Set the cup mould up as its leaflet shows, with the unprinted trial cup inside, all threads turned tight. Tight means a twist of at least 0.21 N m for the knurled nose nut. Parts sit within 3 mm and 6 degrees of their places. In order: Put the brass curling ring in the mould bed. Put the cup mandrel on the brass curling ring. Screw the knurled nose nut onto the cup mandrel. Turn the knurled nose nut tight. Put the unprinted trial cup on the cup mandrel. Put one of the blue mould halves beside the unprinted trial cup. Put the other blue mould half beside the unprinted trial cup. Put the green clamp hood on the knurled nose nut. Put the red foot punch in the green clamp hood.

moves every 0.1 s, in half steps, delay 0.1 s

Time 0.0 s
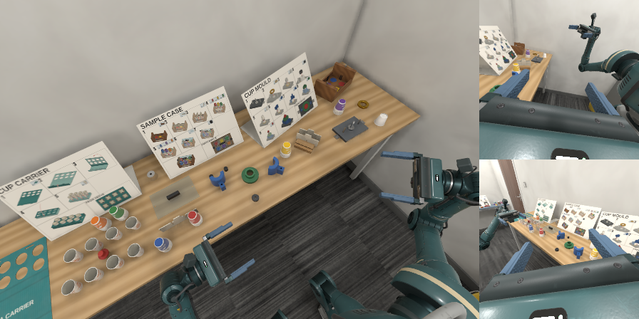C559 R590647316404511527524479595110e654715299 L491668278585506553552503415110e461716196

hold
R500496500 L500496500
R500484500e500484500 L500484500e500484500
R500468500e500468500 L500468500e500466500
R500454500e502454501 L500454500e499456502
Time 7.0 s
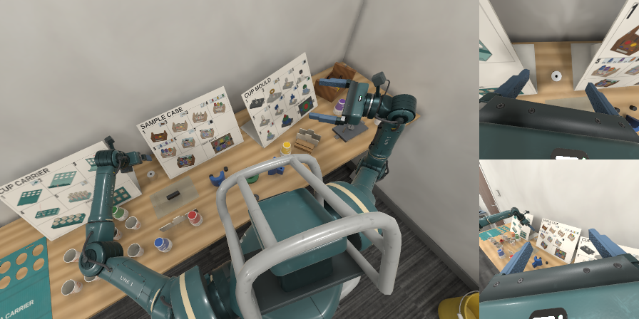C559 R548622368409511539536479591110e609690343 L376693366488588546597500525110e394659267

hold
L500522500500500500460
L500544500500500500460
L500570500500500500460
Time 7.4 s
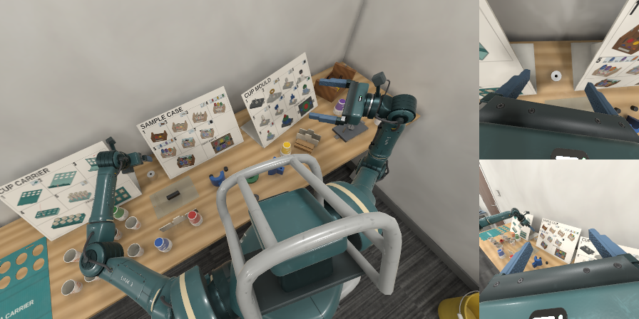C559 R548622368409511539536479591110e609690343 L376696366488588546597500525103e394659266

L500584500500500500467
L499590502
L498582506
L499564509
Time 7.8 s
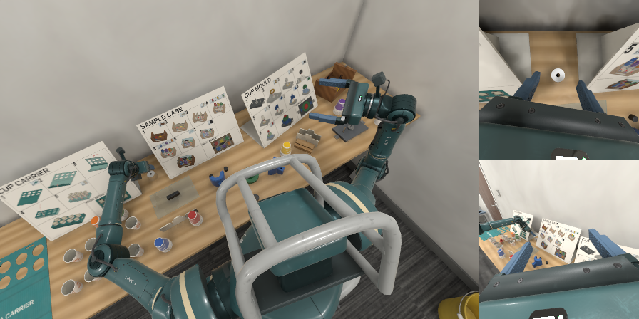C559 R548622368409511539536479591110e609690343 L376714366488588546597500525067e394666266

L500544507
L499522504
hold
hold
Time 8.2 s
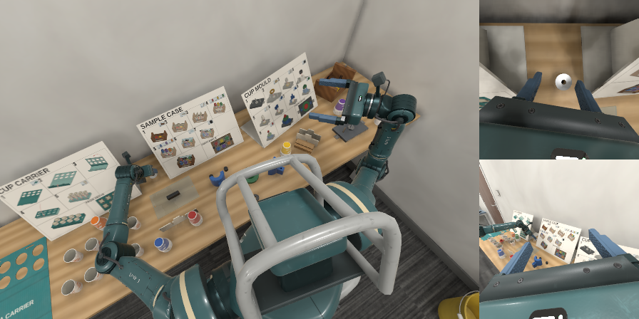C559 R548622368409511539536479591110e609690343 L375722367488588546597500525066e396670268

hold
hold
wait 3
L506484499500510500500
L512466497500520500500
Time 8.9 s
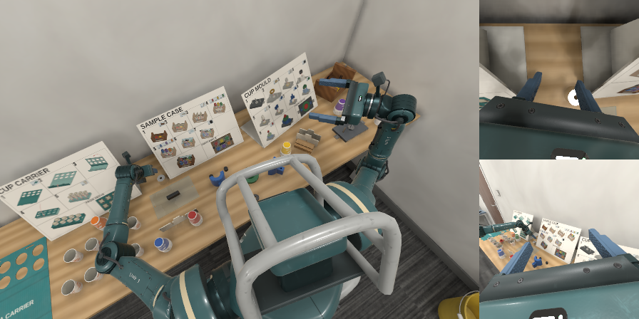C559 R548622368409511539536479591110e609690343 L375722367488588546597500525066e396670268

L516460494500528500500
L519468491500532500500
L524484490500532500500
L528498488500532500500
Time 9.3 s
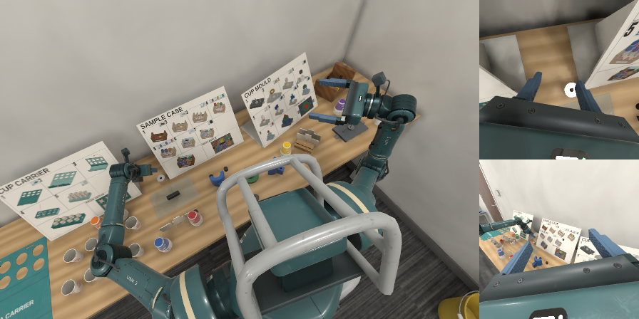C559 R548622368409511539536479591110e609690343 L379715366497588548600500507066e395668266

L533516484500532500500
L534528483500530500500
L532532486498526499500
L524524490498522499500
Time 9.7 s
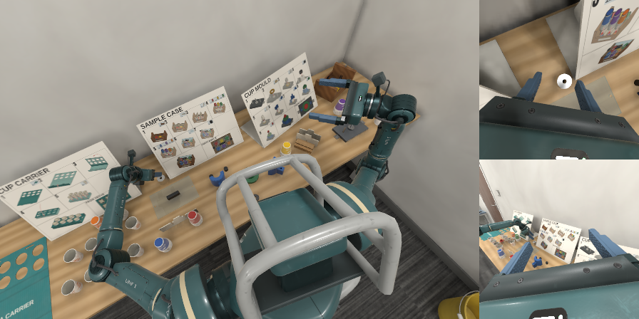C559 R548622368409511539536479591110e609690343 L385717363507588547599501484066e394670263

L515514493
L505504496501504498500
hold
L500500500500500500500
